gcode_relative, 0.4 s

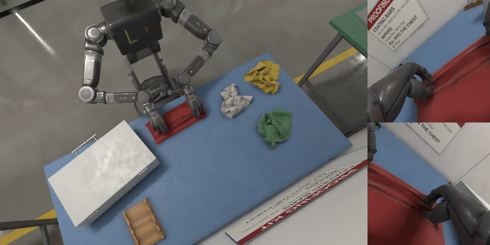R 581 -122 872, 33 1 -94, 94 1 33, 16, tips 15 33 124, 24 65 126, 6 62 125, -10 41 65, -22 40 59. L 583 88 868, 29 0 -96, -96 -1 -29, 8, tips 15 -37 124, 23 -60 125, 7 -61 125, -10 -40 65, -21 -39 59. Base. Camera 1054 -152 2019, -36 12 -92, 46 88 -6

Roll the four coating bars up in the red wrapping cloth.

T1 G91 G1 X-3.1 Y0.5 Z-0.3 A0.1 B3.1 C0.2 S29.3
T1 M100 (thumb) -0.2 -4.1 0.0
T1 M100 (index) 0.2 4.7 -0.8
T1 M100 (middle) 0.0 4.3 0.0
T2 G91 G1 X-2.3 Y0.1 Z0.1 A0.1 B3.8 C0.0 S29.5
T2 M100 (thumb) 0.1 8.6 -0.9
T2 M100 (index) -0.5 -4.7 -0.6
T2 M100 (middle) 0.0 -2.6 0.0
